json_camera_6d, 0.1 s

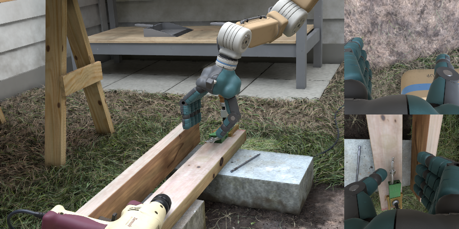R 102 28 1466, -27 91 33, -88 -37 31, 66, tips 0 -48 181, 43 44 184, 14 44 184, -14 44 184, -43 44 184. L 756 66 1109, 8 95 31, -74 -15 65, 156, tips 0 97 180, 43 -93 183, 14 -93 183, -14 -93 183, -43 -93 183. Camera 694, -8 -95 -31
{"right": {"position": [0.102, 0.028, 1.466], "rotation": [-0.404, 0.205, -0.892, -0.875, -0.370, 0.311], "gripper": 0.066, "thumb": [0.000, -0.048, 0.181], "index": [0.043, 0.044, 0.184], "middle": [0.014, 0.044, 0.184], "ring": [-0.014, 0.044, 0.184], "little": [-0.043, 0.044, 0.184]}, "left": {"position": [0.756, 0.066, 1.109], "rotation": [-0.665, 0.279, -0.693, -0.743, -0.149, 0.653], "gripper": 0.156, "thumb": [0.000, 0.097, 0.180], "index": [0.043, -0.093, 0.183], "middle": [0.014, -0.093, 0.183], "ring": [-0.014, -0.093, 0.183], "little": [-0.043, -0.093, 0.183]}}

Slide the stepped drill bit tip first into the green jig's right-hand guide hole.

{"right": {"position": [0.102, 0.001, 1.447], "rotation": [-0.404, 0.207, -0.891, -0.876, -0.369, 0.311], "gripper": 0.065, "thumb": [0.000, -0.048, 0.180], "index": [0.043, 0.044, 0.184], "middle": [0.014, 0.044, 0.184], "ring": [-0.014, 0.044, 0.184], "little": [-0.043, 0.044, 0.184]}, "left": {"position": [0.756, 0.066, 1.109], "rotation": [-0.665, 0.279, -0.693, -0.743, -0.149, 0.653], "gripper": 0.156, "thumb": [0.000, 0.097, 0.180], "index": [0.043, -0.093, 0.183], "middle": [0.014, -0.093, 0.183], "ring": [-0.014, -0.093, 0.183], "little": [-0.043, -0.093, 0.183]}}
